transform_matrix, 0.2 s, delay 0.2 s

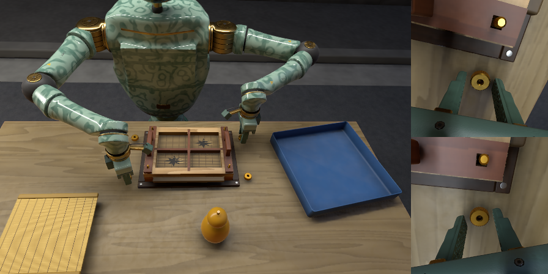R 531 -99 26, 0 0 -100, 95 32 0, 37. L 359 313 23, 0 -1 -100, -100 0 0, 37. Base. Camera 1026 94 800, -65 7 -76, 5 100 5
right matrix: -0.321 0.947 0.001 0.531 0.947 0.321 0.002 -0.099 0.002 0.001 -1.000 0.026; gripper: 0.037
left matrix: -0.004 -1.000 0.004 0.359 -1.000 0.004 -0.011 0.313 0.011 -0.004 -1.000 0.023; gripper: 0.037
base: 0.000 0.000 0.000

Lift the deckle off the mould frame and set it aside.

right matrix: 0.039 0.999 0.005 0.523 0.999 -0.039 0.038 -0.093 0.038 0.003 -0.999 0.094; gripper: 0.049
left matrix: 0.275 -0.961 0.011 0.361 -0.961 -0.276 -0.034 0.309 0.036 -0.002 -0.999 0.082
